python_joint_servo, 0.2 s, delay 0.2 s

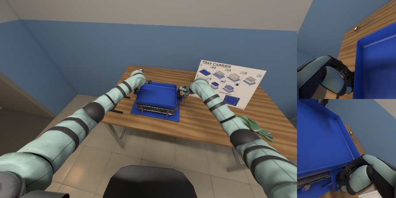R joints 45 30 -25 77 63 -79 26, 609 -183 129, 0 0 -100, 91 41 0, 23, tips 12 22 104, 17 59 105, 4 57 105. L joints 63 17 -40 55 43 -97 100, 652 138 132, 0 0 -100, -85 -53 0, 24, tips 12 -21 104, 17 -59 105, 4 -58 104. Torso joints 300. Base. Head 4 44. Camera 113 5 647, 66 5 -75, 7 -100 -1
right.servo_j([0.792, 0.526, -0.430, 1.346, 1.107, -1.374, 0.455])
right.gripper.move(0.023)
right.move_thumb(0.012, 0.022, 0.104)
right.move_index(0.017, 0.059, 0.105)
right.move_middle(0.004, 0.057, 0.105)
left.servo_j([1.093, 0.293, -0.695, 0.968, 0.757, -1.699, 1.748])
left.gripper.move(0.024)
left.move_thumb(0.012, -0.021, 0.104)
left.move_index(0.017, -0.059, 0.105)
left.move_middle(0.004, -0.058, 0.104)
torso.move(0.300)
base.move(0.000, 0.000, 0.000)
head.move(0.071, 0.769)

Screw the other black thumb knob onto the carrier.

right.servo_j([0.789, 0.523, -0.431, 1.341, 1.102, -1.367, 0.451])
right.gripper.move(0.009)
right.move_thumb(0.015, 0.041, 0.098)
right.move_index(0.017, 0.045, 0.102)
right.move_middle(0.003, 0.051, 0.103)
left.servo_j([1.091, 0.291, -0.698, 0.961, 0.753, -1.689, 1.745])
left.gripper.move(0.008)
left.move_thumb(0.016, -0.040, 0.099)
left.move_index(0.017, -0.044, 0.101)
left.move_middle(0.004, -0.052, 0.103)
head.move(0.068, 0.769)
